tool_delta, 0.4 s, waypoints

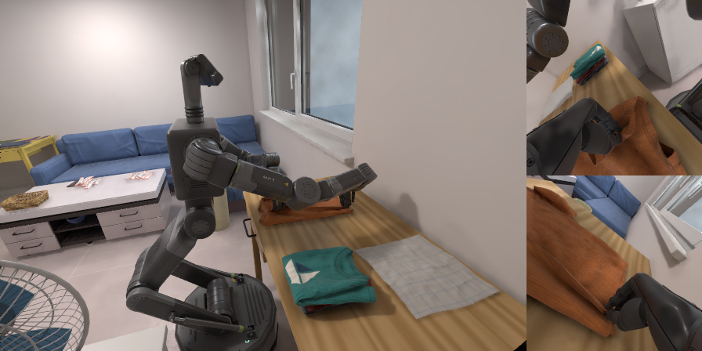R 331 572 956, -1 100 3, -15 -3 99, 0, tips 13 37 125, 22 48 125, 2 47 125, -12 47 121, -27 49 109. L 16 560 944, 0 100 0, -23 0 97, 0, tips 14 -39 125, 21 -51 126, 5 -50 125, -13 -47 121, -27 -49 109. Base. Camera 1362, -3 39 92, 100 7 0

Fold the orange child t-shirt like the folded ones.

R500500500500500500500t505533484i497483491m503492495r500500500l500500500 L500498500500500499500t505467484i497521490m500509495r500499500l500499500 B500500500
